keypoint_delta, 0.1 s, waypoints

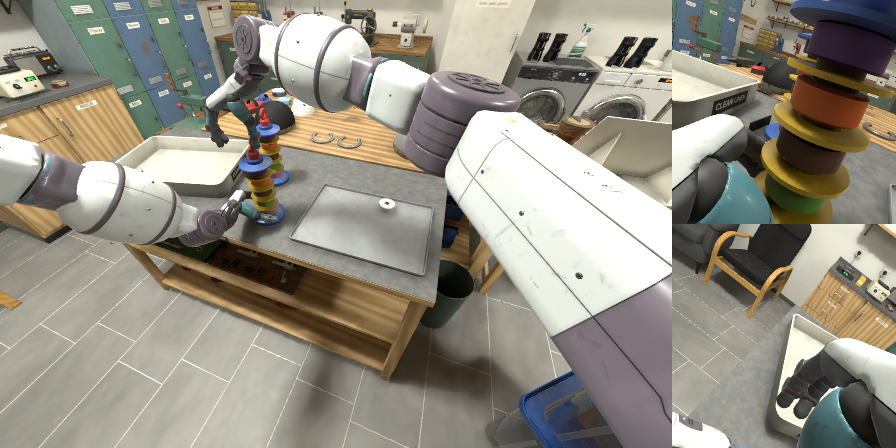R -272 320 655, 2 100 1, -97 1 26, 82, tips 20 4 153, 34 107 155, 9 106 154. L -237 564 645, 65 64 42, 45 12 -89, 86, tips 30 -6 153, 30 -110 155, 10 -114 153. Base. Head -2 45. Camera 600, 0 70 71, 100 0 0

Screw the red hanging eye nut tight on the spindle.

R502502505494500499506500497t507505501i500500500m500500500 L500504502498499504502501496t492500500i500501500m496502501 B500500501
